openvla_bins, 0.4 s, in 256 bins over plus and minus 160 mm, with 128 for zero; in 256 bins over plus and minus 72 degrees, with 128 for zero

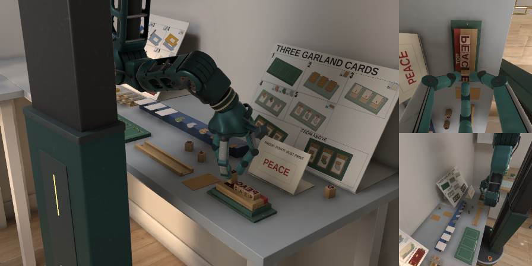R 69 82 1079, 2 92 39, -99 7 -13, 14, tips 0 -19 152, 15 9 152, -8 5 148. Base. Camera 1406, 0 -92 -38

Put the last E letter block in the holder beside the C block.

129 134 130 128 127 128 0 128 129 128 127 128 127 129 127 128 128 128 128
